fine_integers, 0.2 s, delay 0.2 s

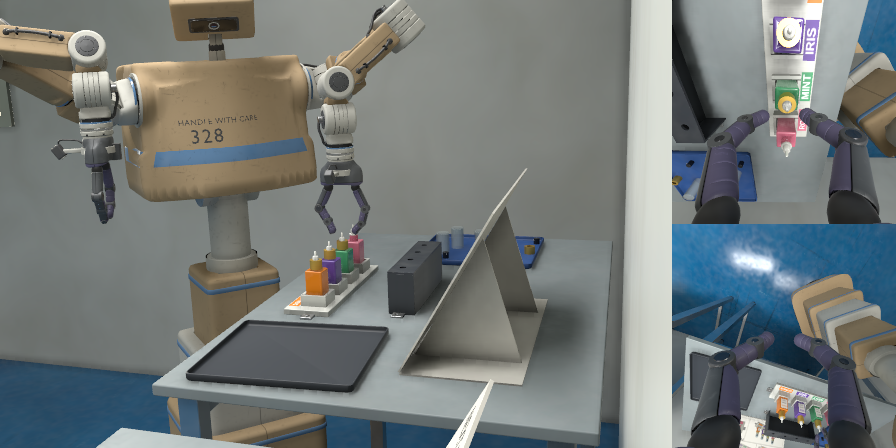R 269 -327 1071, 0 0 -100, -92 40 0, 23, tips 0 -20 146, 0 20 146. L 308 161 980, 0 0 -100, -68 -74 0, 35, tips 0 26 146, 0 -25 146. Base. Camera 1822 -567 1357, -88 41 -21, 43 90 -5
26879,-32697,107075,-17175,26299,45,2304,0,-1991,14637,0,1973,14616,30803,16084,97971,-29260,11386,14,3476,0,2637,14557,0,-2499,14611,0,0,0

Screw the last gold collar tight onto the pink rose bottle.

26884,-32599,107106,-17182,26308,17,2290,0,-1990,14641,0,1966,14623,31609,25867,99623,-30716,6560,3,3513,0,2622,14557,0,-2513,14605,1,-1,-3
